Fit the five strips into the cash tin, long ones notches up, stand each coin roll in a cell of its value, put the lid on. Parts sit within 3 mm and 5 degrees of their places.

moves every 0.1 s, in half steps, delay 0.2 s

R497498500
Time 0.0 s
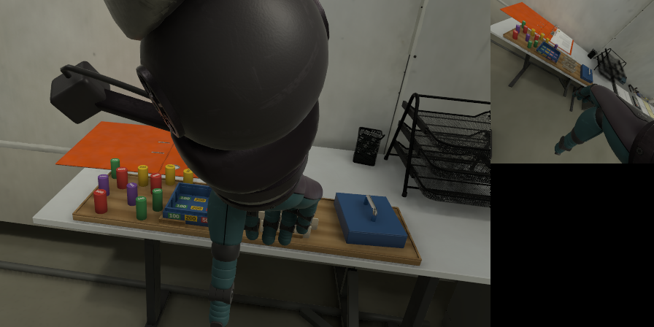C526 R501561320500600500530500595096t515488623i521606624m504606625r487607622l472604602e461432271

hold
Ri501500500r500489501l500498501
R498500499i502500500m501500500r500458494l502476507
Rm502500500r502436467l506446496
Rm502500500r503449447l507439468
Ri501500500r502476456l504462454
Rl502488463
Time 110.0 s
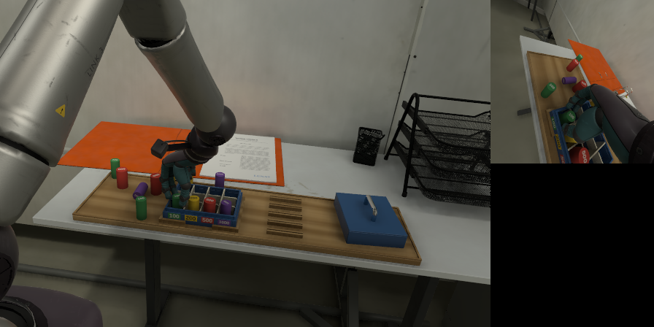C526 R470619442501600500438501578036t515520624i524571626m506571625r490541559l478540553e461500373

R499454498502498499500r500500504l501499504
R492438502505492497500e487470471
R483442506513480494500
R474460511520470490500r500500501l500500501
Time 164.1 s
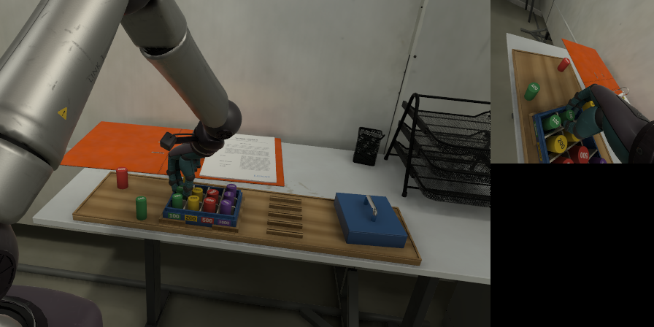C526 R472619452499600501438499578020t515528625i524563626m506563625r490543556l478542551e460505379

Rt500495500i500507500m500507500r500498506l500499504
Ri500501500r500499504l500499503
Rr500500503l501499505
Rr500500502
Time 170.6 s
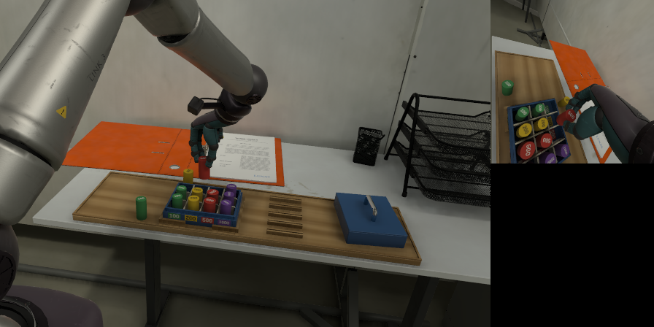C526 R487603459500600501438499578020t515528625i524563626m506563625r490542556l478542551e463506378

R509502495502502499500
hold
hold
hold
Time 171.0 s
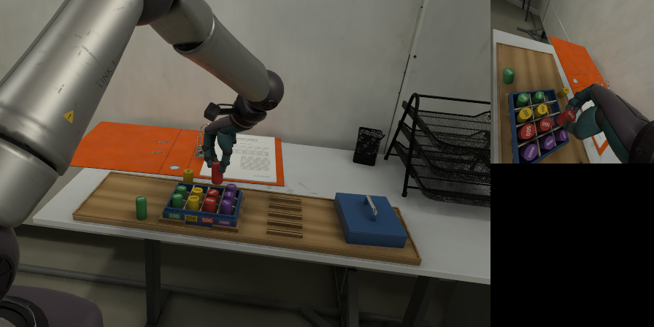C526 R491605458500600501438499578020t515528625i524563626m506563625r490543556l478542551e465508379

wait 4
R497498499
hold
hold
hold
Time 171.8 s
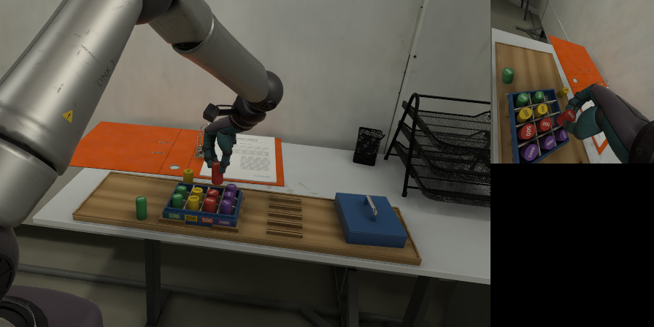C526 R491605458500600502438499579020t515528625i524563626m506563625r490543556l478542551e465507379

R499520498498498504500
R499542498495498508500
R500560500
R500558500
R499550498e519528512
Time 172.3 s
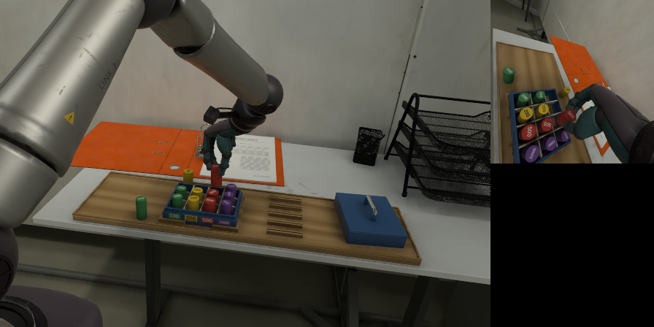C526 R491609458498600500438499578020t515528625i524563626m506563625r490543556l478542551e467511381

R500538496
R501522497
R501510497
hold
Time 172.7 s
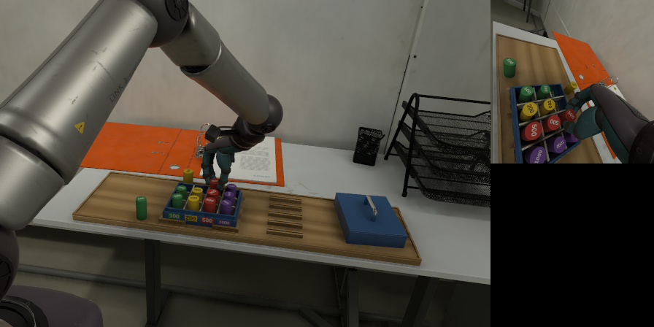C526 R491618458497600499438498578020t515528625i524563626m506563625r490543556l478542551e469515383

hold
Rt501511497i499492497m500496498
Rt500504499i500497499m500499499
Rt500499500i500501500m500501500
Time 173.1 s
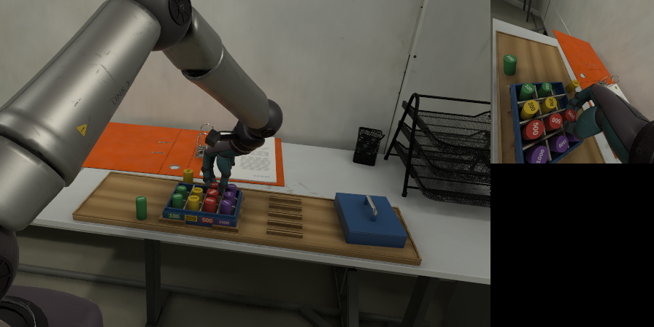C526 R491619458497600500438498578020t515528625i524563626m506563625r490543556l478542551e469515383

Rt500497500i499504500m500503500
Rt501495500i499505500m500505500
Rt501492500i500511499m500509500r500500503l501498502
Rt500496499i500507499m500506500r500499504l500499502
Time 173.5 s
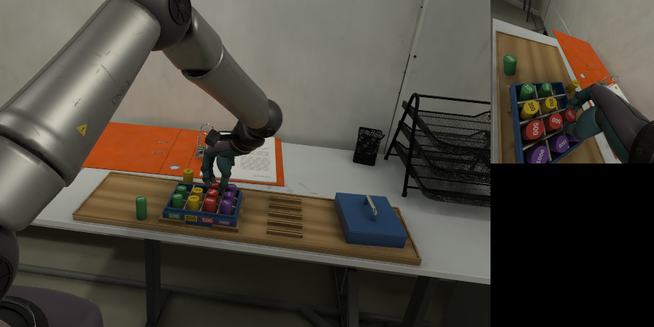C526 R491619458497600500438498578025t514526625i524565626m506565625r490543556l478542551e469515383

Rt500499500i500504500m500503500r500498507l501498506
R499494498i500499500r500499504l500499503
R496470500r500501504l501498503
R490444506t500501500r500500502l501499503
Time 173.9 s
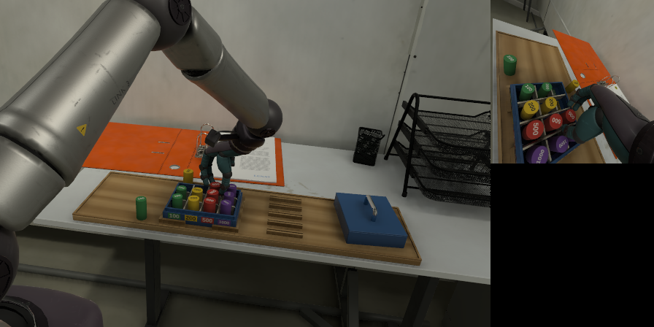C526 R491619458497600500438498578037t515521624i524573626m506572625r490541561l478540555e469515383

R464440529r500500502l501500503
R439456554501500497500l500500502
R421478570r500499501
R421492570501500494500r500499501l500500501
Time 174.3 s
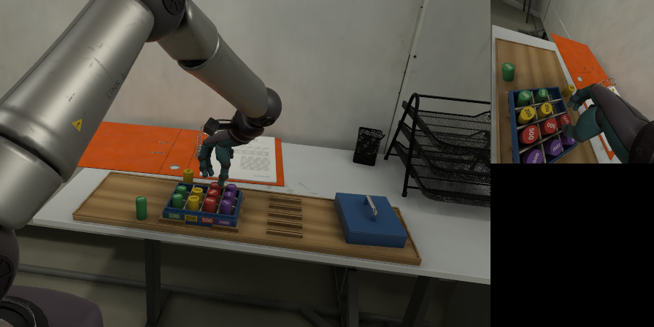C526 R488611461497600500438498578035t515522625i524572625m506572625r490541564l479539559e465512382

R434504557
R450510540r500500501
R471512522
hold
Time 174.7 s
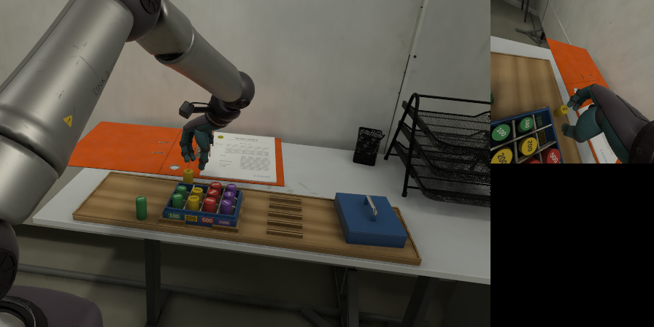C526 R475610472499600500438500578035t515522624i524572625m506572625r490540565l479539560e457515387

R497500502
hold
hold
hold
hold
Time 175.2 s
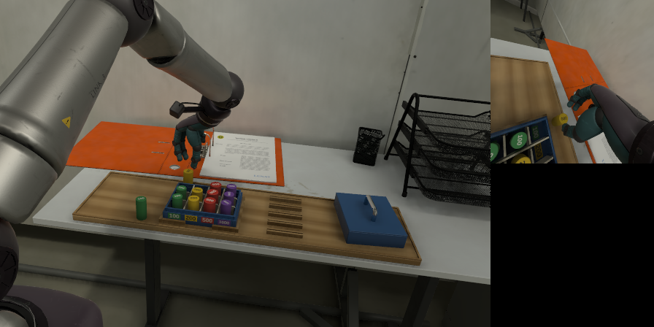C526 R472611475500600500438500578035t515522624i524572625m506572625r490540566l479539560e457516387

R501518497
R501536497
R501548497e512526512
R502542499e511524510
R502526499e509516506
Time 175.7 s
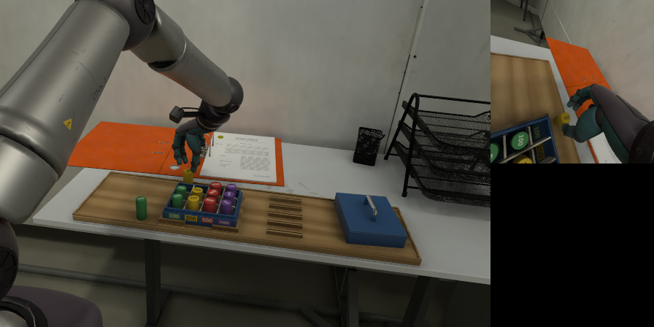C526 R472615475499600500438500578035t515522624i524572625m506572625r490540566l479539560e457518388

R499512498e504508502
hold
hold
hold
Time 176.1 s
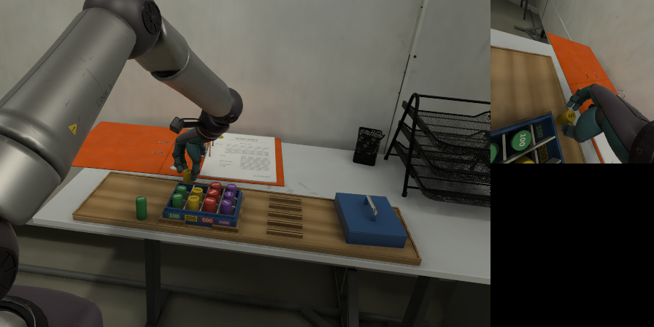C526 R472620475499600500438500578035t515522624i524572625m506572625r490540566l479539560e459520389

Rt500505500i500495500m500495500
hold
Rt500505500i500495500m500495500
Rt500505500i500495500m500495500
Rt500504500i500495500m500495500
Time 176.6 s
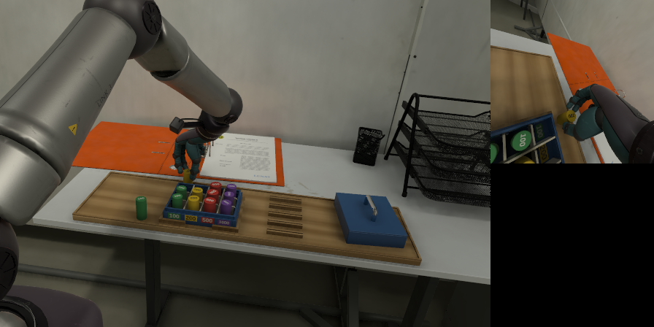C526 R472620475500600500438500578026t515526624i524567625m506567625r490540566l479539560e459520389

Rt500505500i500495500m500495500
Rt500499500i499494500m499500500
Rt500503499i499499499m500499499
Rt500509498i499497499m500497499r500500499l500500499
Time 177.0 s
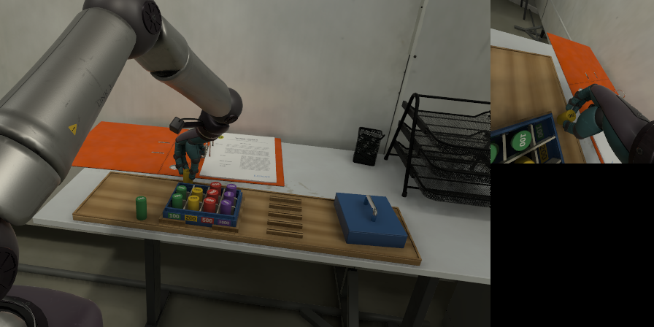C526 R472620475500600500438500578020t515528625i524562626m506564626r490540566l479539560e459520389

Rt501513497m500495499r500500497l501500497
R501484497t501509498m500496499
R499456498t501509497i499495498m500495498r500500497l501501497
R505426490r500500497l501501497
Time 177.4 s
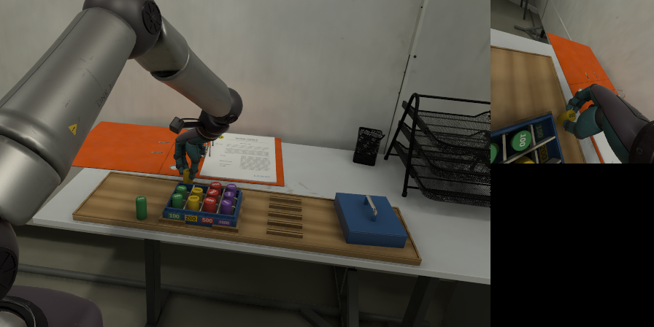C526 R472619475500600500438500578019t515530625i524563626m506564626r490540564l479539557e459520389

R516406472
R528416450502500499500r500500497l500500498
R541446433t501510498l500500498
R542480430r500501497l500500498e521456461
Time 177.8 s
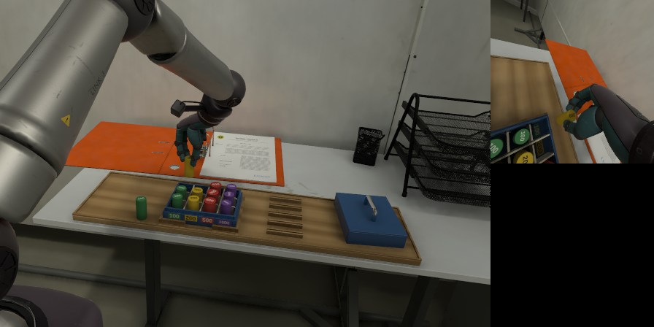C526 R474606471500600501438499578018t515529624i524562625m506563625r490540561l479540554e457511384

R537502438e524474471
R524510455r500501498l500501498
R512508474500500500500
R504502488
